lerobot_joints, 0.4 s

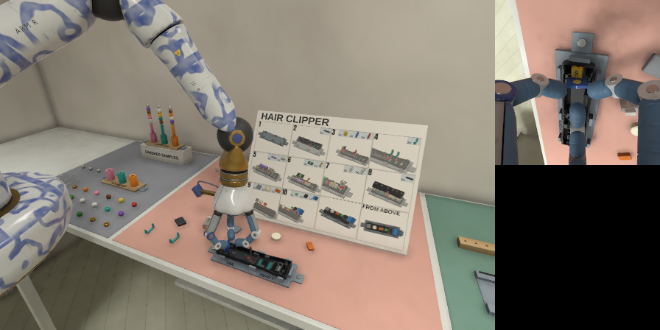R joints 31 56 -20 98 14 36 -29, 346 -349 33, -19 -2 -98, 88 -45 -16, 22, tips 0 -21 133, 18 10 133, -13 8 131. Torso joints 577. Base. Camera -67 -596 467, 81 40 -44, 43 -90 -2
{"j1.pos": 30.8, "j2.pos": 55.6, "j3.pos": -20.2, "j4.pos": 98.1, "j5.pos": 14.1, "j6.pos": 36.0, "j7.pos": -29.1, "grip.pos": 16, "thumb_x.pos": 0.0, "thumb_y.pos": -21.3, "thumb_z.pos": 132.6, "index_x.pos": 17.7, "index_y.pos": 10.3, "index_z.pos": 132.8, "middle_x.pos": -13.3, "middle_y.pos": 7.7, "middle_z.pos": 130.7, "t1.pos": 577.4, "forward.pos": 0.0, "left.pos": 0.0, "turn_left.pos": 0.0}

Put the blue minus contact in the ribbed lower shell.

{"j1.pos": 36.0, "j2.pos": 52.9, "j3.pos": -15.8, "j4.pos": 102.5, "j5.pos": 16.6, "j6.pos": 29.4, "j7.pos": -34.1, "grip.pos": 5, "thumb_x.pos": 0.0, "thumb_y.pos": -18.5, "thumb_z.pos": 131.1, "index_x.pos": 15.0, "index_y.pos": 6.5, "index_z.pos": 130.7, "middle_x.pos": -13.2, "middle_y.pos": 7.5, "middle_z.pos": 130.7, "t1.pos": 577.4, "forward.pos": 0.0, "left.pos": -0.2, "turn_left.pos": 0.0}
